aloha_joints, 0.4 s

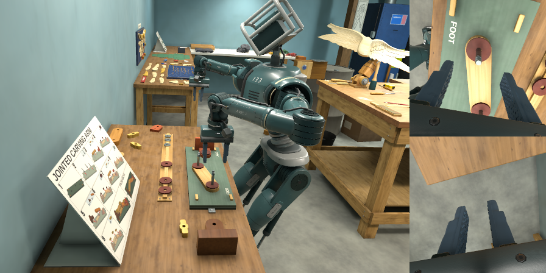R joints 127 105 -113 130 -89 105 -55, 274 -420 161, 2 -1 -100, 99 -14 2, 25. L joints 101 76 -98 130 94 -91 -41, 334 294 142, 0 0 -100, 100 -10 0, 60. Torso joints 376. Base. Camera 588 1255 631, -20 -90 -38, -98 19 6
[1.760, 1.326, -1.704, 2.274, 1.640, -1.585, -0.723, 0.55, 2.215, 1.835, -1.968, 2.275, -1.558, 1.832, -0.960, 0.23, 0.376, 0.000, 0.000, 0.000]

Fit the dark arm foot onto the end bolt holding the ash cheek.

[1.760, 1.327, -1.705, 2.274, 1.639, -1.584, -0.723, 0.55, 2.215, 1.835, -1.968, 2.276, -1.558, 1.832, -0.959, 0.23, 0.376, 0.000, 0.004, 0.128]
